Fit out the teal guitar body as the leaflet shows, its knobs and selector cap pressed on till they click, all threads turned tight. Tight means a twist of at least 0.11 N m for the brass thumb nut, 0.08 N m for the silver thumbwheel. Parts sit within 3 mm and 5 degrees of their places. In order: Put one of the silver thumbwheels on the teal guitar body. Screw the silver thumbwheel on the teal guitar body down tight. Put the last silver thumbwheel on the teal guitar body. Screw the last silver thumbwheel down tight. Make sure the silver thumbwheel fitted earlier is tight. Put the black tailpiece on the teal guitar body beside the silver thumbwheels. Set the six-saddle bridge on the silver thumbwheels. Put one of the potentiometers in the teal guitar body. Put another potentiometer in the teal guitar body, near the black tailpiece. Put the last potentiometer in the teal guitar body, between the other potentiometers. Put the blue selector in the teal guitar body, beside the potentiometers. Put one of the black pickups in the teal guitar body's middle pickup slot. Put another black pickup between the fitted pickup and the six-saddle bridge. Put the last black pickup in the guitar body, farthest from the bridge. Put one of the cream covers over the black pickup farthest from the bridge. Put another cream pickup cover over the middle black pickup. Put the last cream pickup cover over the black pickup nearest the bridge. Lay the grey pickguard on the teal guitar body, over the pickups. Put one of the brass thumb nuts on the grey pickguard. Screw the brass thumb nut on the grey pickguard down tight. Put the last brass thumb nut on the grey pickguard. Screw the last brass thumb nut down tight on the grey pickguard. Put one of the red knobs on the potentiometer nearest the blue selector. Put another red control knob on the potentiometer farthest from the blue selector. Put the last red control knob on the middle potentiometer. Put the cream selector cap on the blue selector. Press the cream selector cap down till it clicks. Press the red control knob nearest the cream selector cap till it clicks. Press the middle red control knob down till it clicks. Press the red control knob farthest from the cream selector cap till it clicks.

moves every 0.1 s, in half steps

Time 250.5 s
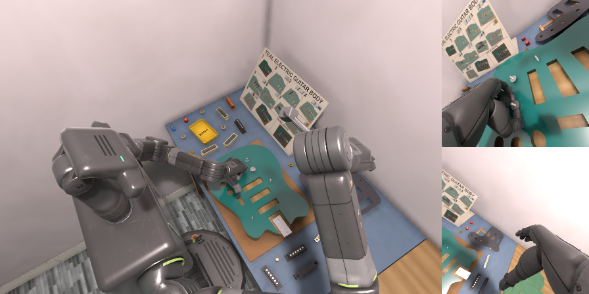C556 R553637320500600500586500551096t515488623i521606624m504606625r487607622l472604602e544636246 L497754375500600500430500428008t517470607i518438608m506456567r490460560l479460554e413724397

L500500500500504500500m500500497r500499497l500499498
L498500501500512500500
L500500500500536500500m500500497r500499498l500499498
L500500500500562500500
L502500499500576500500m500499498r499499498l500499498e465444568
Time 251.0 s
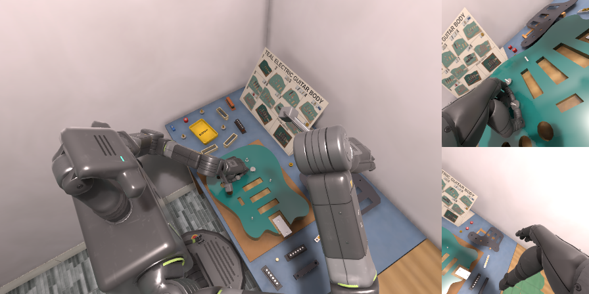C556 R553637320500600500586500551096t515488623i521606624m504606625r487607622l472604602e544636246 L497754375500600501411500455007t520469606i518439608m506456564r490459557l478459552e409720403

L501500497498576501500
L501498497497550499500
hold
Lt495487493r500499500
hold
L499500498500504500500
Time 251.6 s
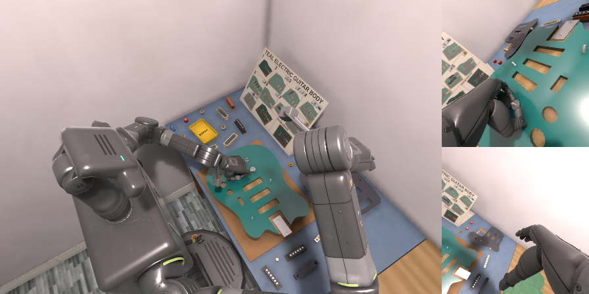C556 R553637320500600500586500551096t515488623i521606624m504606625r487607622l472604602e544636246 L497754375500600500402500482007t523469606i518439608m506455563r490458556l478458551e405712412

L501500497500516500500
L501500497502530499500
L501500497502538499500
L500500500500536500500
L500500500500522500500t493487493i503515490
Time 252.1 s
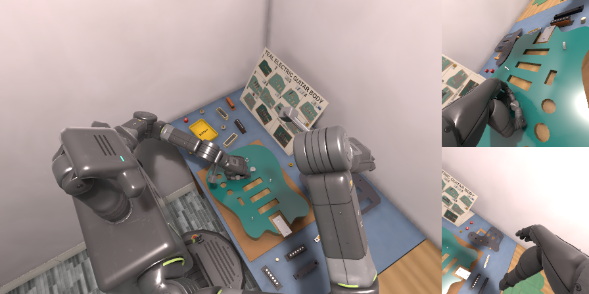C556 R553637320500600500586500551096t515488623i521606624m504606625r487607622l472604602e544636246 L497754375500600500400500507007t523469606i518438609m506455563r490457556l478458551e405707416

hold
L499500503
hold
L499500504500504500500
L499500503500516500500
L499500503500530500500
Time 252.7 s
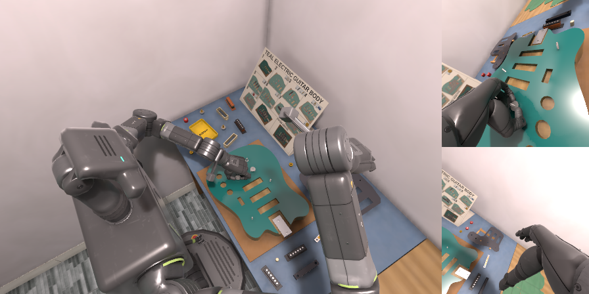C556 R553637320500600500586500551096t515488623i521606624m504606625r487607622l472604602e544636246 L497754374500600500401500515007t522469606i518438608m506455563r490457556l478458551e405705417

L499500504500538500500t492487493i503516490
L500500506502536499500
L501500508502522499500
L504498513t496488494i496507497
Lt497487493
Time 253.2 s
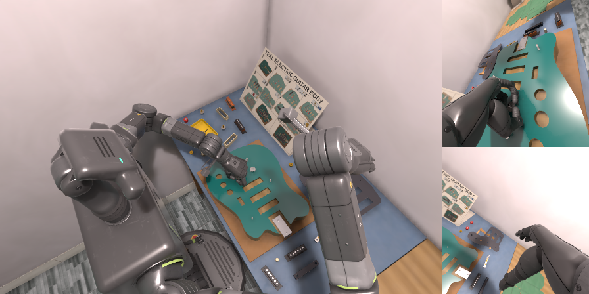C556 R553636320500600500586500551096t515488623i521606624m504606625r487607622l472604602e544636246 L496755373500600500407500538000t518467605i524448604m506455563r490457556l478458551e406701420

Lt502486494i498507498
Li500510496
Rr500499500 Lt502486493
Ri501500500m501500500r500480501l501492504 Lt501486492i499508496
Ri502500500m502500500r501448487l503463506 Li500509495
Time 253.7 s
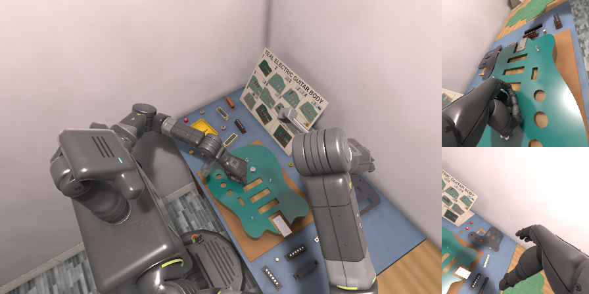C556 R552636319500600500586500551096t515488623i521606624m504606625r487602622l472603603e544636246 L496754372500600499408500538000t519462605i521450604m506455563r490457556l478458551e406701420

Rr502437457l507439486
Ri502500500r502456447l507444457 Lt500490496i501507497
Rr502484459l505472452 Lt500493498i501504499m500500501r500500501l500500501
Rr501498486l501496470 Lt499496499i500501500m500500502r500500502l501501502
Rr500500498l500501493 Lt498499500i499499501m500501504r500501503l501501503
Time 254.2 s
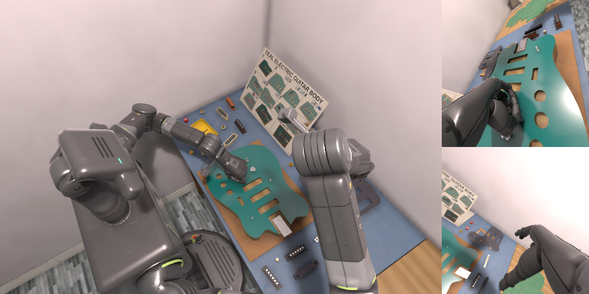C556 R552636320500600500586500551096t515488623i524605624m506606625r490540569l479539562e544636246 L496754372500600499408501538000t520461605i521451605m506455563r490457557l478459552e406701420

R503498503t500502501i500494501m500497500r500500497l500500498 Li499498501m500501504l500500501
R504490501500494500500t500508501i500489501m500492500l500500498 Lt498503501i499494502m500501504l500500502
R503484497500486500500t500511501i500486501m500488500e494488481 Lt498510501i498485503m500500506r500500503
R504492486498472501500t500512501i500488500m500488500e490490455 L509500522t498514502i497480503m500500506r500500504l501502505
R506506473498458501500t500512500i500489500m500488500e487500433 Lt498513502i496479504m500500507r500500504l501502505
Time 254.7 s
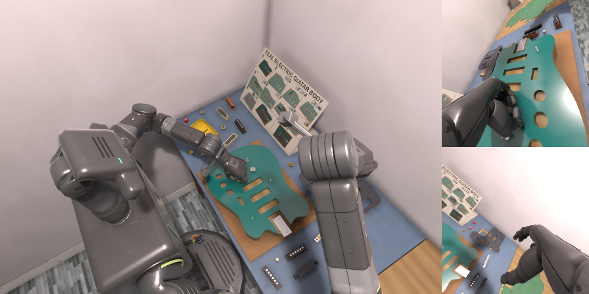C556 R553634317500600500580500560080t515498624i524591626m506595625r490540566l479539559e543634242 L496754372500600499408501539004t518470606i520445604m507457569r490458561l478460555e406701420

R506526460500442500500t500512500i500489500m500488500e490532421 Lt499506500i497480504m500500507r500500503
R508544451501432502500t500512500i500489500m500488500e490554423 L507504508t500502500i497487503m500500503r500500502
R505562444501426502500t500512500i500489500m501488500 L502494499i500498501l500500501
R502574441500424500500t500511500i500490500m501488500 L499486498i500504500m500500499r500501501
R500586441502426499500t500510500i500494500m500493500 L497480499t500499500r500501501
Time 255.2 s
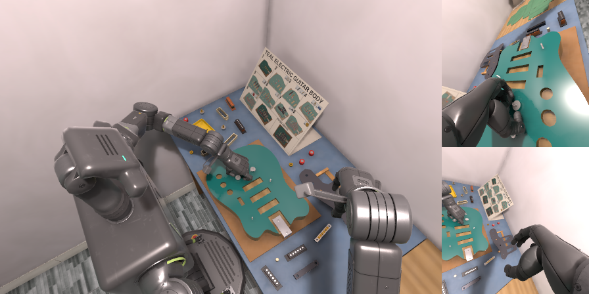C556 R554648305500600499530501595044t515516624i524574626m507577625r490540566l479539559e539648222 L498753375500600500407500537019t517476606i517427608m506457575r490459565l479461559e406700421

R500596448500432500500t500503500i500496500m500495500 L496472501i501504499
R501606456500440500500t500503500m500497500 L497454509r500501501
R503614463500448500500t500503499i500497499m500497499 L497436524i500501500
R503618470500456500500t501520495i499490497m499490497r500501498l500500498 L494430548
R500620473499462498500t500502500i500499500m500499500r500501500l501500500 L489434573
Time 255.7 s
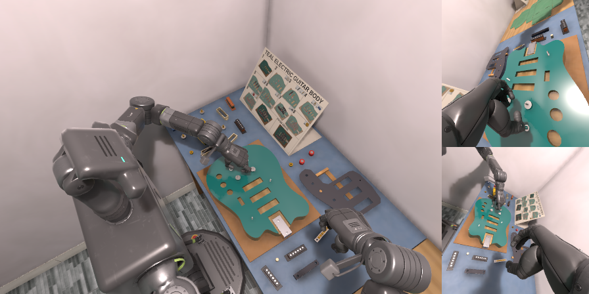C556 R555677293499600500478500597028t515525623i524567625m506569624r490540566l479539559e532662209 L497740380500600500407500537016t517475606i517431608m506457574r490460566l479461559e405693425

R499624477499468498500t501513497i499495499m500494498r500500498l500500499 L487444597
R499624484500474500500t499491502i500506501m500505501r500500501l500500501 L485458612
R498628488500482500500i500504501m500503501 L484470622
R499626490499486498500 L484480622
R499626492499490498500 L484488616
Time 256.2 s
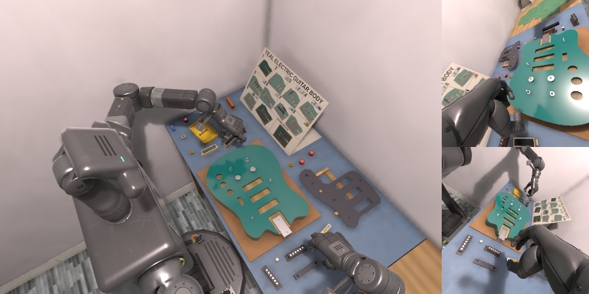C556 R555711288500600500457500590030t515524624i523570625m506570625r490540566l479539559e527670204 L494730410500600500407500537016t517475606i517431608m506457574r490460566l479461559e395681429

R500628494500492500500e494528502 L486496607
R501622496 L489502592
R501612497 L491506572
R499590498 L493510544
R498570501 L495512525
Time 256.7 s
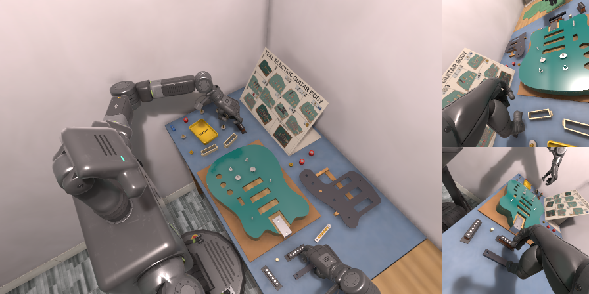C556 R555743287499600500453500589032t515523624i523570626m506570625r490540566l479539559e526679206 L491731432500600500407500537016t517475606i517431608m506457574r490460566l479461559e394679429

R500552500 L499508509
R497542499
R499524498 L497500499
R499506498500498500500
hold
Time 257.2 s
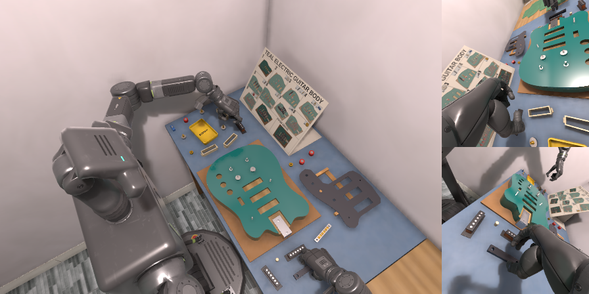C556 R555752287500600500453500588032t515523624i523570626m506570625r490540566l479539559e526683208 L491732433500600500407500537016t517475606i517431608m506457574r490460566l479461559e394680429

L500498500
R498498501
hold
R498498501
R498496501 L501498497
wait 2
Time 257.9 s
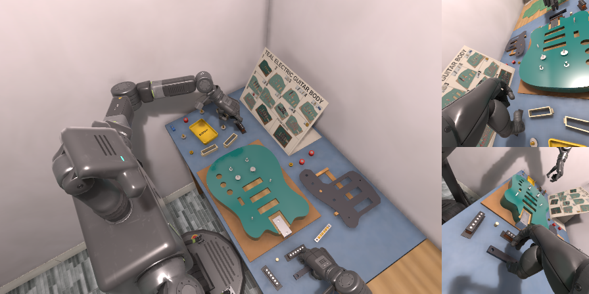C556 R555752288500600500453500588032t515523624i523570626m506570625r490540566l479539559e526683208 L491732433500600500407500537016t517475606i517431608m506457574r490460566l479461559e394680429

hold
R499512498
R499524498
R497530499499496498500
R499530498501496497500
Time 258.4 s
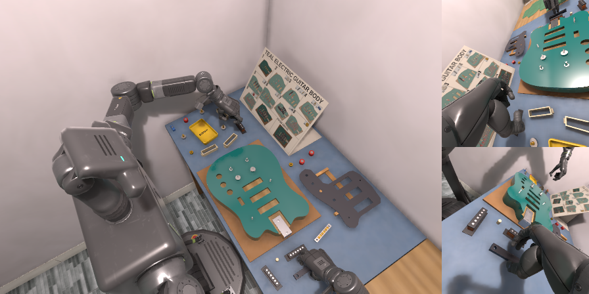C556 R555757287500600500451500587032t515523624i523570626m506570625r490540566l479539559e526685209 L491732433500600500407500537016t517475606i517431608m506457574r490460566l479461559e394680429

R500530500502496499500
R498526501
R497518499
R499510498
hold
